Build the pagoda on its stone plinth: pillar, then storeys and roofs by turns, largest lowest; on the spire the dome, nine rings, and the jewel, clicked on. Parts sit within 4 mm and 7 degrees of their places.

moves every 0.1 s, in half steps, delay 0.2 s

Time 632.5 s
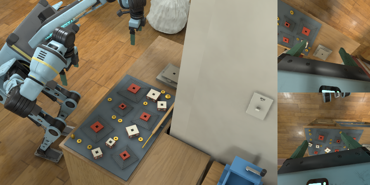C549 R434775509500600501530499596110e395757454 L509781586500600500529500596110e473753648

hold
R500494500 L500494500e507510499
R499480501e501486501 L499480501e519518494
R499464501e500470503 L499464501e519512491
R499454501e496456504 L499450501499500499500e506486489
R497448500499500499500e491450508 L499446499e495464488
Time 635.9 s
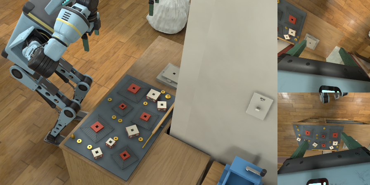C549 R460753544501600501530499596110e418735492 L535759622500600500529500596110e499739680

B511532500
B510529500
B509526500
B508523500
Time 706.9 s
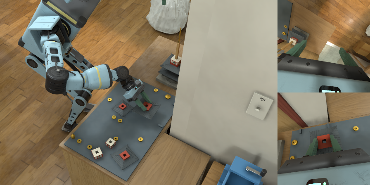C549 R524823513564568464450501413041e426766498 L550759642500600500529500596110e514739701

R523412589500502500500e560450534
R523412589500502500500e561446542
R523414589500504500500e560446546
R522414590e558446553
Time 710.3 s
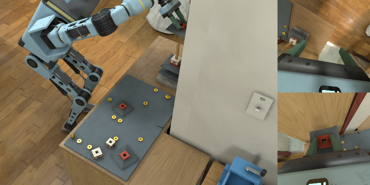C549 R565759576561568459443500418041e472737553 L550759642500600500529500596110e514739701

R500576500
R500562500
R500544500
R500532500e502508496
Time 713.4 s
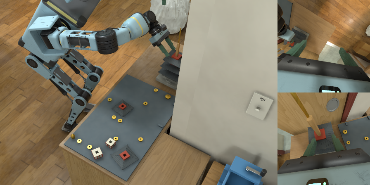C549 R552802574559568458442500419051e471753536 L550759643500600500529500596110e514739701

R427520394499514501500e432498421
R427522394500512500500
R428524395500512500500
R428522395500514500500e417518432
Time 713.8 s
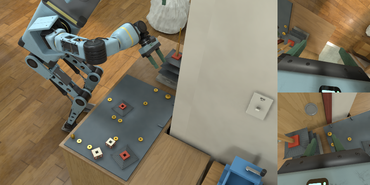C549 R536806552555569453434500424051e456754518 L550759643500600500529500596110e514739701

R428522395500514500500e414518440
R428522395499512501500e407522444
R427524394499512501500e401526449
R428522395500512500500e398528458
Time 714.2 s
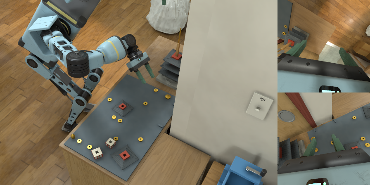C549 R518811526550569447427501432051e437758504 L550759643500600500529500596110e514739701

R428520395500512500500
R426522397499512501500
R426524397499512501500
R428524395500514500500
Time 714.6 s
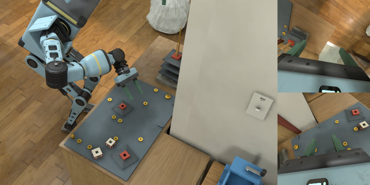C549 R503816504545569443421501438051e414766496 L550759642500600500529500596110e514739701

R427522394500514500500
R426522397500512500500
R426522397500512500500
R428522395499512501500
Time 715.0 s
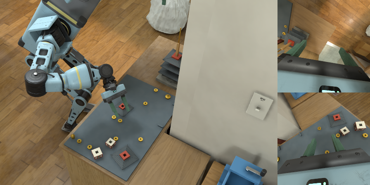C549 R489821484540569440416501445051e392775495 L550759642500600500529500596110e514739701

R428522395499512501500
R428524398500512500500e442526519
R438528413500512500500e458526516
R453534435500508500500e474516510
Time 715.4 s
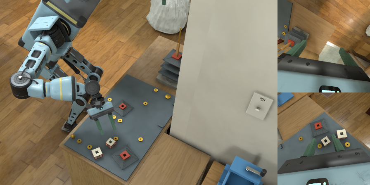C549 R471827459534569436411501454051e377781499 L550759643500600500529500596110e514739700

R472532460e488504505
R487528482e497494500
R497518494e504496499
R501510501e506496497
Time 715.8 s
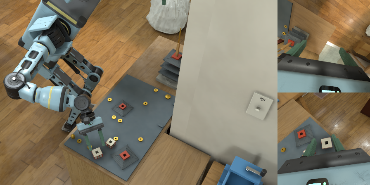C549 R465833449532569435410501457051e373782500 L550759642500600500529500596110e514739701

R501502501499502499500
hold
hold
hold
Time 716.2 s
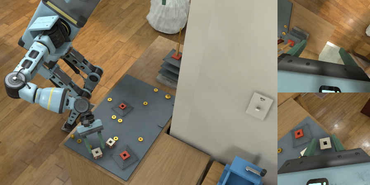C549 R464835449532568434409501458051e374782500 L550759642500600500529500596110e514739701

R501516501
R500530503
R500536503
R500534500
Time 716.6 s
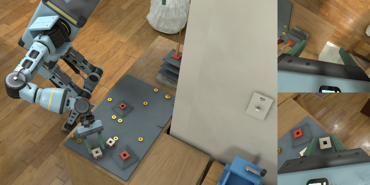C549 R464838449531568434409501458051e375782500 L550759643500600500529500596110e514739701

R500524500
R500514500
hold
hold
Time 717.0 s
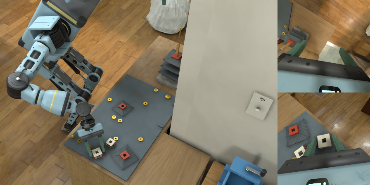C549 R464843449531568434409501458051e376781499 L550759642500600500529500596110e514739701

R500500500500500500479
hold
hold
hold
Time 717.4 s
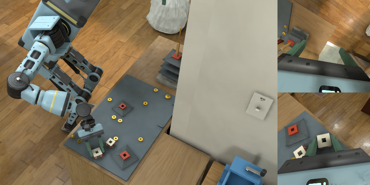C549 R464844449531568434409501458039e376781499 L550759642500600500529500596110e514739701

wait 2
R500484500
R503466506
R516448524500498500500
R533436546500494500500
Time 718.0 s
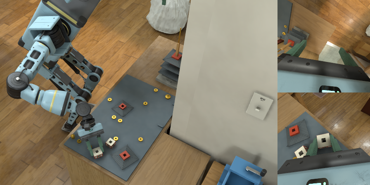C549 R465840450531569434409501458039e375781499 L550759642500600500529500596110e514739701

R550436571500492500500
R562440587500490500500
R567442593500490500500
R566442594500490500500
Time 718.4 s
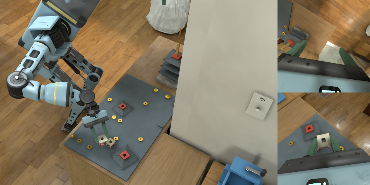C549 R474827464535568436412501453039e379779498 L550759642500600500529500596110e514739701

R566442594500488500500
R566442594501488501500e574466490 Le500500500
R567442596503488500500e581456495
R567440593501490499500
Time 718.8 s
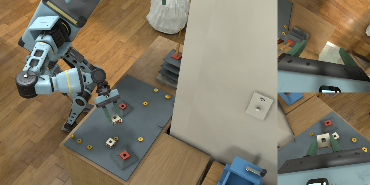C549 R490812487541569440417501444039e394774495 L550759642500600501529500596110e514739701

R566442594500490500500
R566442594500488500500
R567442596500488500500e591446521
R566442594500490500500e590442529
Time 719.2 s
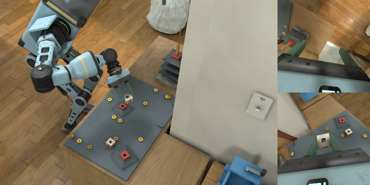C549 R502801505545569443421501439039e413764496 L550759642500600501529500596110e514739701

R567440596500490500500e589444536
R567442596500488500500e584448543
R566442594501488499500
R566442594501488499500
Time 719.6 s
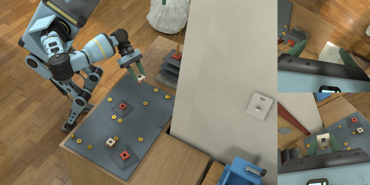C549 R517788525549569446426500433039e433751504 L550759642500600500529500596110e514739701

R567442596500488500500
R567442596500488500500e571458570
R565442597499488499500e565458576
R564440596499488499500e561464580
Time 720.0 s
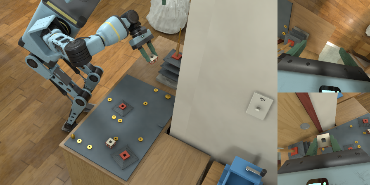C549 R533773549554569451433500426039e450742518 L550759642500600501529500596110e514739700

R565442597501488499500e559470584
R564444596501488499500
R560446588499490499500
R554452578499490499500
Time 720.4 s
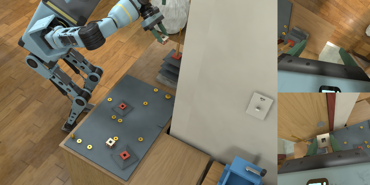C549 R546762567558569456439500421039e463735537 L550759642500600500529500596110e514739701

R539464559
R526478538501496499500
R515488519
R508494509499498499500
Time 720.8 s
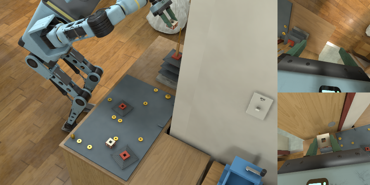C549 R555754581560568458443500418039e469733551 L550759643500600500529500596110e514739701

R503496506
R503498503
hold
hold
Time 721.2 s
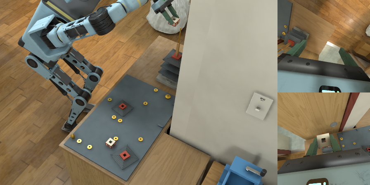C549 R556753582561567458444500417039e469733553 L550759642500600500529500596110e514739701

hold
R512500489
R528502480
R538506474
R540512472
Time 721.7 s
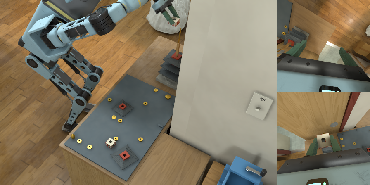C549 R558753581561568459443500418039e470734554 L550759643500600500529500596110e514739701

R525522483
R509534495
R501550499
R500568500
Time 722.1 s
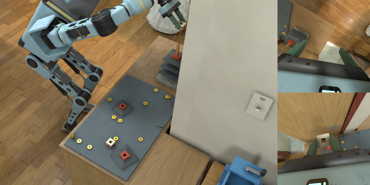C549 R565757576561567458443500417039e472737554 L550759642500600500529500596110e514739701

R501578499
R501578499501500501500e505524485
R500560500e505518490
R499540501
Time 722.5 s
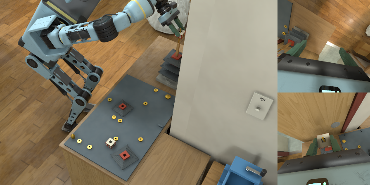C549 R565774576561568459443500418039e474743550 L550759642500600500529500596110e514739701

R500532500
R500536500
R500552500
R500570500
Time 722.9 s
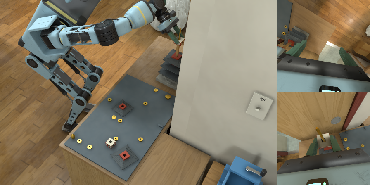C549 R565781576560568459443500418039e475747548 L550759642500600500529500596110e514739701

R500578500
R500570500
R500550500
R500530500
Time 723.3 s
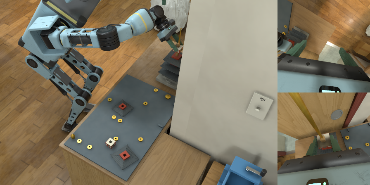C549 R565796576560568459443500418039e477754546 L550759642500600500529500596110e514739701

R500514500
hold
hold
R500502500501500501510
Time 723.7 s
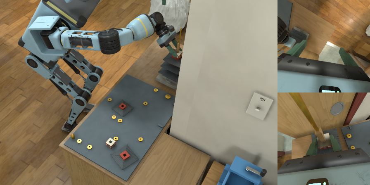C549 R565802576560568459443500418039e477756546 L550759642500600500529500596110e514739701

hold
R500500500500500500500
hold
hold
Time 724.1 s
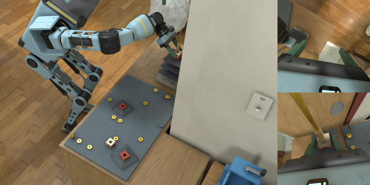C549 R565802576560568459443500418049e477756546 L550759642500600500529500596110e514739701

hold
R488488508
R476478516
R461468519
R446468511500502500497e481464485
R440480481e471472462
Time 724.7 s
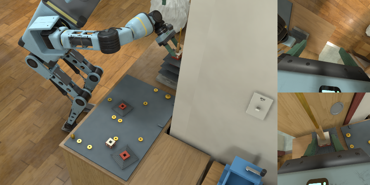C549 R560798579560568459443500417049e476753545 L550759643500600500529500596110e514739701

R439500447500504500500e462488440
R441514410500508500500
R445522388501510501500
R449528380501510501500
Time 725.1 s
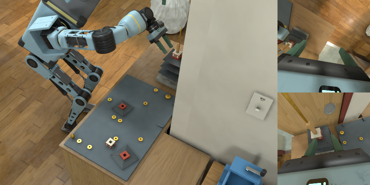C549 R548796572560568457442500419046e468750533 L550759643500600500529500596110e514739701

R451530380499508501500e428516420
R451530380499508501500e423516426
R451528380500508500500e420524432
R450530378500510500500e417528437
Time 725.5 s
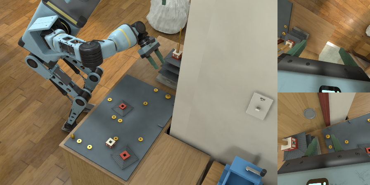C549 R535803543556568453436500423046e452754515 L550759642500600500529500596110e514739701

R451530380500508500500e412528444
R451530380500508500500e416530454
R451528380499508501500e417532461
R453528378499508501500e418528469
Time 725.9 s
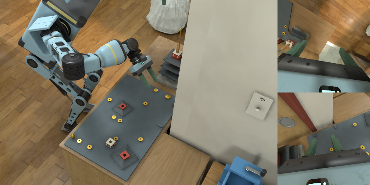C549 R526809520554569451432501427046e433760502 L550759642500600500529500596110e514739701

R451530380500510500500
R451528380500510500500
R453530381500508500500
R453528381500508500500
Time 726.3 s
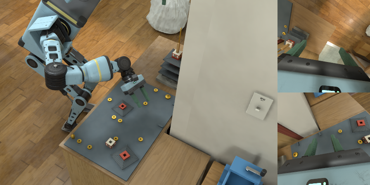C549 R516815494550569447427501432046e416767496 L550759642500600500529500596110e514739701

R453528381500508500500e446516497
R451528380500508500500
R454530383500508500500
R459536397500508500500
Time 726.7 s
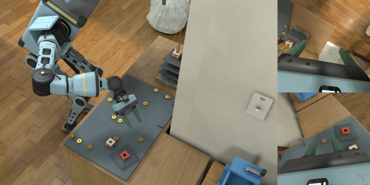C549 R504822464547569444423501437046e404771495 L550759642500600500529500596110e514738701

R468538419499506499500
R480536451
R491530478
R497518494
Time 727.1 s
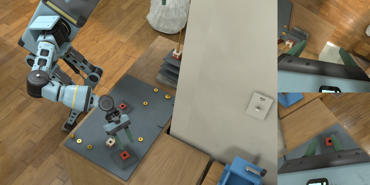C549 R497830446545568442420502440046e401775495 L550759642500600500529500596110e514739701

R499510499
hold
R501502501
hold
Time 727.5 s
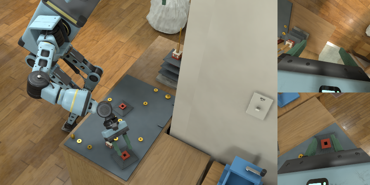C549 R497833445545568442420501440046e401775495 L550759642500600500529500596110e514739701

hold
R500516500
R500530500
R500536500
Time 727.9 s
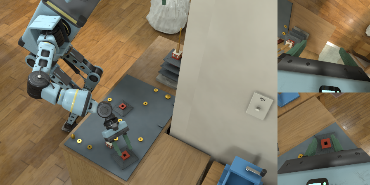C549 R497833446545568442420501440046e401775495 L550759642500600500529500596110e514738701

R500534500e513500499
R500524500
R500510500
R499506501
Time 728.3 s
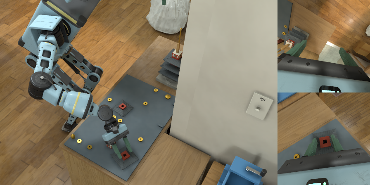C549 R497841446544568442420501440046e404776495 L550759642500600500529500596110e514738701

R500502500
hold
R500500500500502500480
hold
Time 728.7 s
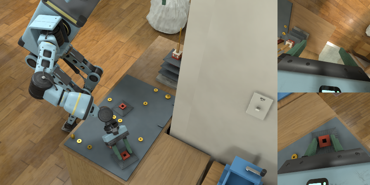C549 R497842446545568442420501440046e404776495 L550759642500600500529500596110e514738701

hold
R500500500
hold
hold
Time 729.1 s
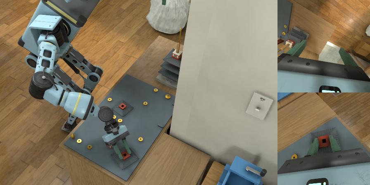C549 R497842446544568442419502441035e404776495 L550759642500600500529500596110e514738701

R500482500
R501464504
R508446527500498500500
R520436555500496500500
R528432582500494500500
